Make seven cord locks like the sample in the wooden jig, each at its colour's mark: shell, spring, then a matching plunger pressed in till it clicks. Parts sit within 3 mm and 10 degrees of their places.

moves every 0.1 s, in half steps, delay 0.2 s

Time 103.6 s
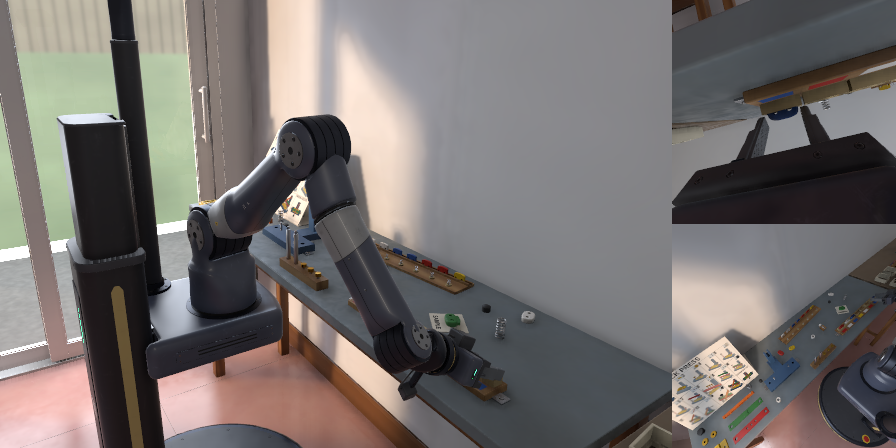C518 R572629447574547548445501584048e493534454

hold
hold
R497482501
R500466504496496503500
R508464515487478513500
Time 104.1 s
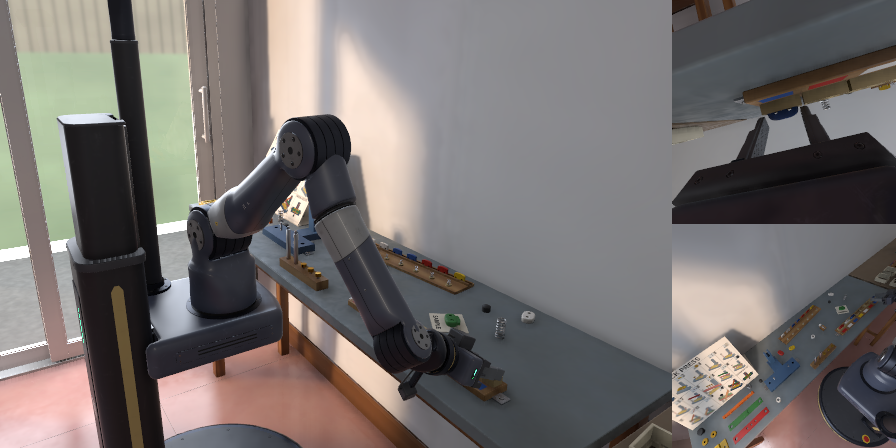C518 R572629447574547548445501584048e493534454

R517474529474460525512
R528482543463450531500
R535490555455446529500
R540494564452444525500
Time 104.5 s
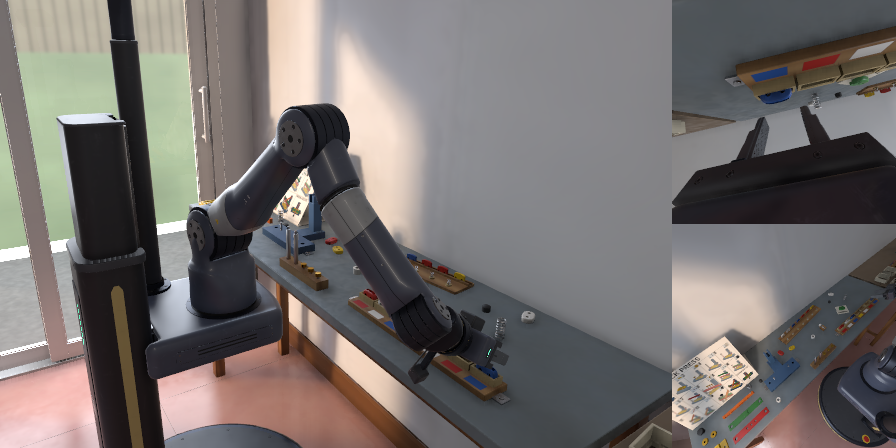C518 R574623450561559553433503574048e493530459

R542496570447446521500
R544498573445446517500
R546498574444446510500
R549498573442446505500
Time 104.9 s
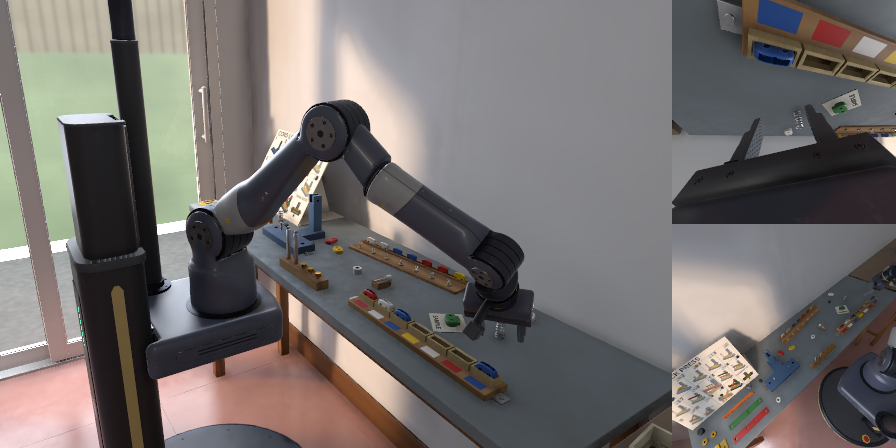C518 R582621463526586544408508539060e503530473

R548498575443446499500
R548500575445446495500
R547502572445446489500
R545504571447444485500
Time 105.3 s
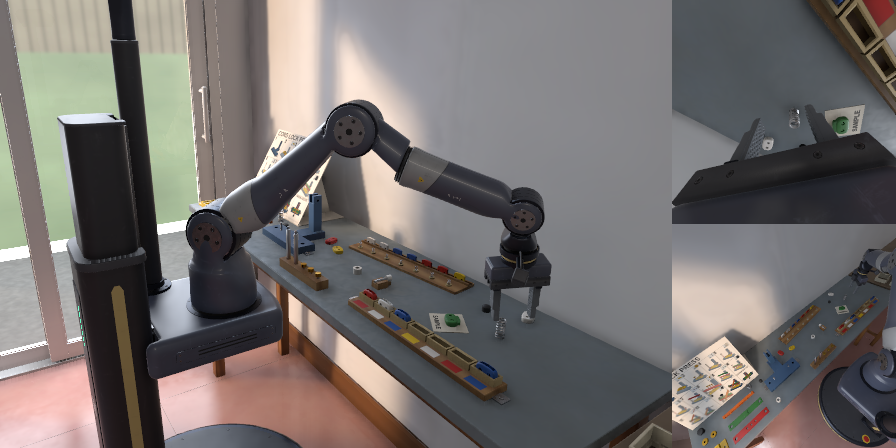C518 R593621479510599510401510494060e511532491

R543504570449444482500
R542506565453444477500
R540506560455442473500
R531508546460444473500
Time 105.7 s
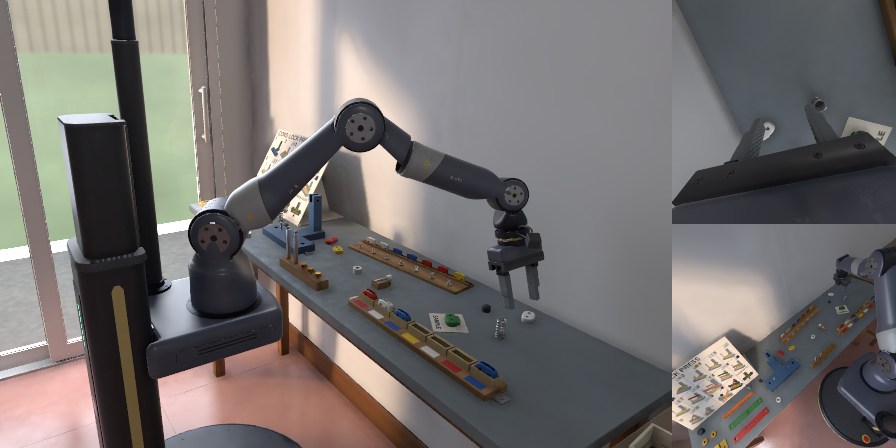C518 R604622495523594476413509451060e514532508

R523510536467450477500
R512514521479466483500
R503518508489484490500
R498512499496494496500
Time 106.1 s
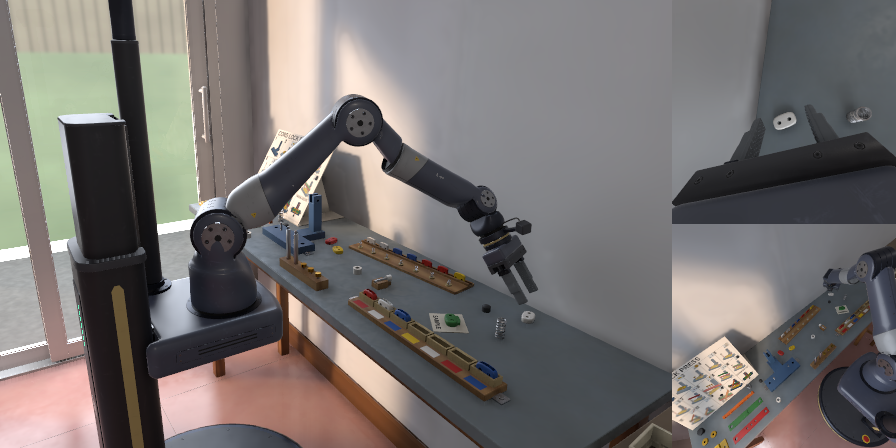C518 R611624506552578465442502418060e512531517

hold
R499498497
hold
hold
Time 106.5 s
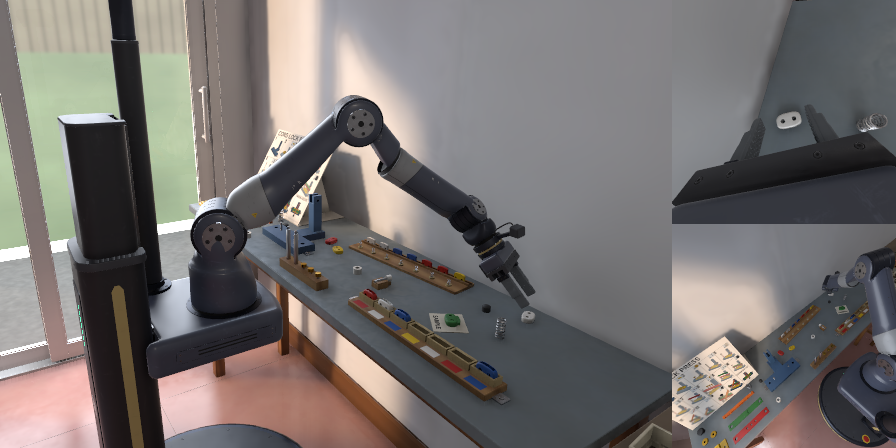C518 R612627507558574465449500414060e512532518

hold
hold
R497498496
hold
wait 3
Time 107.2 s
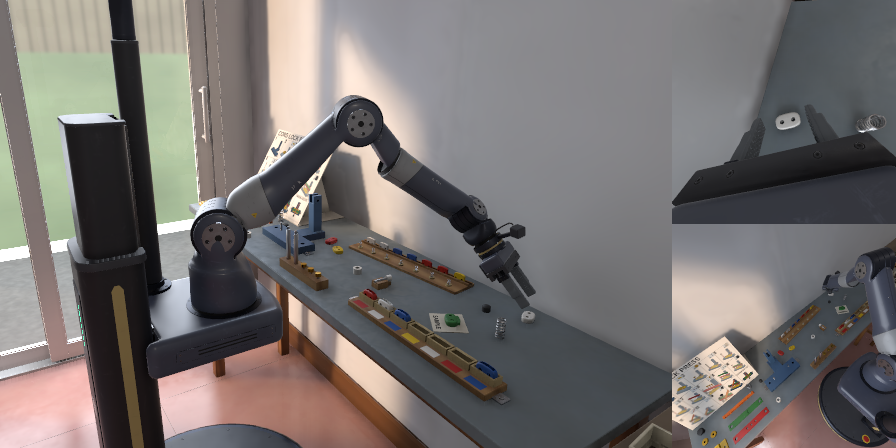C518 R612627507558574465449500414060e512532517

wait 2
R498524499
R501546498500502500500
R501544498
R501528498500502500500
R498516499
